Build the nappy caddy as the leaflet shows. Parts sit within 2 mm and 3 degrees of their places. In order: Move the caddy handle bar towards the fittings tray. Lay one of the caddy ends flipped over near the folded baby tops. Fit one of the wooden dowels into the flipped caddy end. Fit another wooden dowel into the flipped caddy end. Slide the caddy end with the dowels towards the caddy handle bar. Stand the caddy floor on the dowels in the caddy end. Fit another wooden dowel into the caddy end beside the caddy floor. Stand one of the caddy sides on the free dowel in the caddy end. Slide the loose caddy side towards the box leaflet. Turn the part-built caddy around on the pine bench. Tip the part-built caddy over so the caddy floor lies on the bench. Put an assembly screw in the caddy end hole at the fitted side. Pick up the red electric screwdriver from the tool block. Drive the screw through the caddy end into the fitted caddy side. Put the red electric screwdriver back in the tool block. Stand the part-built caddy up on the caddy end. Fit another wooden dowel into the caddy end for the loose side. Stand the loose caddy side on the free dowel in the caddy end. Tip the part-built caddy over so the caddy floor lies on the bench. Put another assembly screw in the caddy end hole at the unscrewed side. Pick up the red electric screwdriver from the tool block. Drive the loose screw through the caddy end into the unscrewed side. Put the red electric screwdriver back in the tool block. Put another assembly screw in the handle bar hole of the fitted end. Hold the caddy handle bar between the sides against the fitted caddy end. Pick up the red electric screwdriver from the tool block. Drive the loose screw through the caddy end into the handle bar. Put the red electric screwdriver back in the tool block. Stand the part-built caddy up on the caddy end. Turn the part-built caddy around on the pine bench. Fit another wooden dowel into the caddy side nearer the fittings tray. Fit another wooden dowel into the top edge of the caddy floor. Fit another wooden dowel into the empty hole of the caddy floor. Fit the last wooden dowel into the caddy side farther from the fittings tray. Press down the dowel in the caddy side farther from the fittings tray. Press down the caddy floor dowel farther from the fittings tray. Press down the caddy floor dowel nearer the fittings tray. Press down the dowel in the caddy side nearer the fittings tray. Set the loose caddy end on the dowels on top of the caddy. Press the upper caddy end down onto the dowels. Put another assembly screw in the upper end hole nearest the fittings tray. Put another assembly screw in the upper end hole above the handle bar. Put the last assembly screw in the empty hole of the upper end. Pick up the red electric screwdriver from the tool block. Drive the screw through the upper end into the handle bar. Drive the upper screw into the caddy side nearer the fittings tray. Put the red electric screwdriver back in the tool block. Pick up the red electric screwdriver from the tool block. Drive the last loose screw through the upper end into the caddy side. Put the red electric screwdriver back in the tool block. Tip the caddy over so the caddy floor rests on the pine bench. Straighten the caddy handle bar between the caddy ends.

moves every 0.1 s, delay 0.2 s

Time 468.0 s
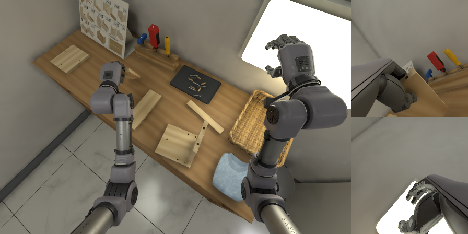C566 R571590336505567574492426567045t515517624i523577626m505577625r486578622l466578610e564643240 L440636363499581558499558419008t516465624i522441626m505443626r488444621l471447609e451642244 E500566

L516481487482507500500l499501500
L517479483481509501500t503458476l498501500
L517478481481510501500l498501500
L514479479483510501500i498527486l499502499
L512481479485509501500l499502499
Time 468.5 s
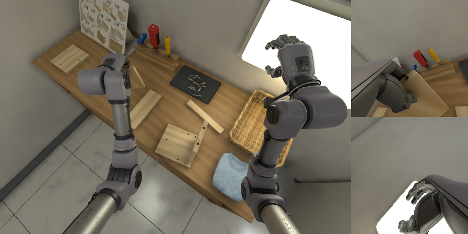C566 R571590336505567574492426567045t515517624i523577626m505577625r486578622l466578610e564643240 L448626355503596529487529405008t515465624i521441626m505443626r488444621l471447609e455633257 E500566

L510484482487508501500m500520488l498502500
L507488487491506501500l498501500
L503494493495503501500l498501500
L501498497498501500500l498502499
Ll498502499
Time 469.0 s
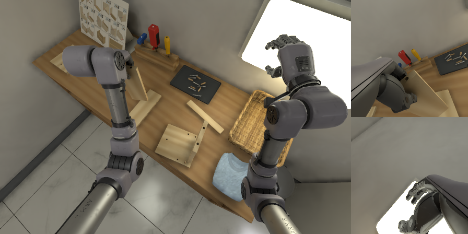C566 R571590336505567574492426567045t515517624i523577626m505577625r486578622l466578610e565643240 L453618346503600508474508404008t515465624i521441625m505443626r488444621l471447609e457627263 E500566

L499499501l498501500
Ll498500500
Ll498500500 B495499499
Ll498502500 B487498496
Ll498501500 B476496492
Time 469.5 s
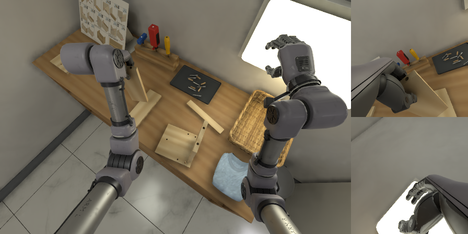C566 R571590336505567574492426567045t515517624i523577626m505577625r486578622l466578610e565643240 L453618345503600506473507404008t515465624i521441625m505443626r488444621l471447609e457627263 E500566

Ll498501500 B466494489
Ll498502499 B457492486
Lm500520487l498502500 B449491483
Ll498501500 B442489481
Ll498501500 B436488479
